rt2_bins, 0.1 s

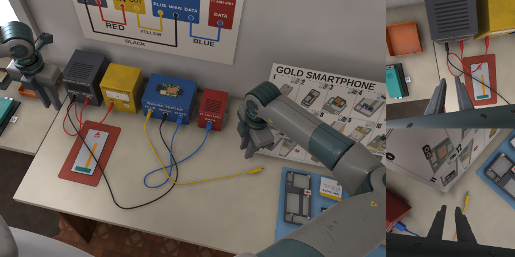R 591 -301 68, 0 0 -100, -84 -54 0, 23. L 570 301 135, 0 0 -100, 0 -100 0, 23. Base. Camera 62 -233 985, 52 10 -85, 23 -97 2

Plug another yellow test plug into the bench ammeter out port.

0 122 120 121 128 128 129 210 128 128 128 128 128 128 210 128 128 128
